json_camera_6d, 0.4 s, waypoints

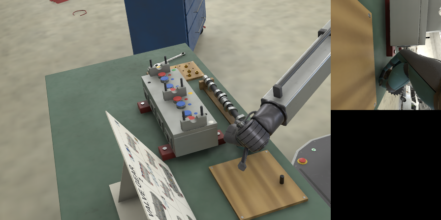R 254 114 1347, 53 33 78, -72 -31 62, 8, tips 15 26 122, 16 64 123, 6 34 83, -9 31 75, -17 31 66. Base. Camera 850, -12 -83 -55
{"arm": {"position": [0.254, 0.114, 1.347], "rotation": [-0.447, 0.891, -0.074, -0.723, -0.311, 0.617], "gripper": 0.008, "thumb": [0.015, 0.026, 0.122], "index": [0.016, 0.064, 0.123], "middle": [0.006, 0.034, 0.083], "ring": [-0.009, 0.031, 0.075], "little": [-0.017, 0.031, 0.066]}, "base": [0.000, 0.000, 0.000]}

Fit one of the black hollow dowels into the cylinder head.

{"arm": {"position": [0.246, 0.112, 1.344], "rotation": [-0.496, 0.856, -0.150, -0.723, -0.310, 0.618], "gripper": 0.000, "thumb": [0.016, 0.031, 0.120], "index": [0.016, 0.060, 0.122], "middle": [0.007, 0.032, 0.076], "ring": [-0.009, 0.029, 0.069], "little": [-0.016, 0.031, 0.062]}, "base": [0.000, 0.000, 0.000]}
